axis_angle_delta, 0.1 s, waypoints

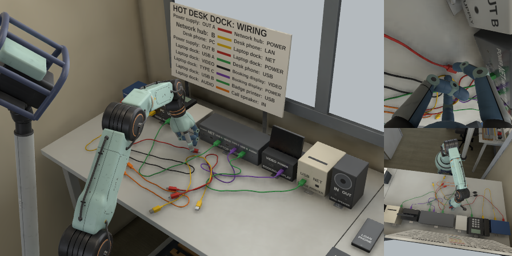R 584 133 28, 10 -20 -97, 40 -89 22, 29, tips 0 29 102, 17 9 147, -17 10 146. Base. Camera -495 -911 1179, 59 56 -58, 65 -75 -7

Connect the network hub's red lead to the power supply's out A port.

position: 0.0 0.0 -0.5; rotation: -0.23 -0.05 -0.97 0.7; gripper: 2.8; thumb: 0.0 0.0 0.1; index: 0.0 0.0 0.0; middle: 0.1 0.0 0.0
base: 0.0 0.0 0.0
